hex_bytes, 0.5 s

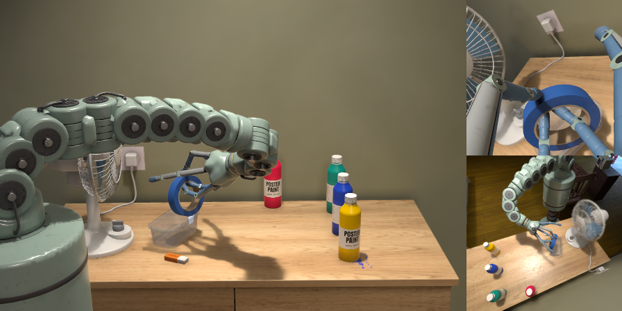R -146 655 1717, -68 41 61, 33 91 -26, 17, tips 0 -15 191, 103 -33 189, 9 12 191, -9 12 191, -103 -33 189. Camera 1654, -1 32 95, 100 2 0

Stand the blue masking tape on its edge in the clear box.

75F78490F97582484BFC88008008008008008007FF7FF80C800800800800800800
